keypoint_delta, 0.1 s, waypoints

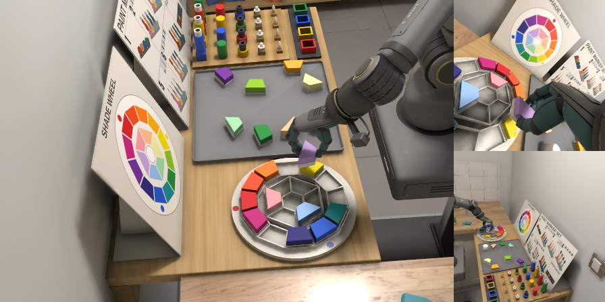R 93 773 690, 1 100 1, -94 0 34, 24, tips 13 22 104, 18 57 105, 3 58 105. Base. Camera 865, -6 74 67, 100 8 0

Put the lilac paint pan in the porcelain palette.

R461500431478500531518500465t501515496i499490497m500495498 B501500500
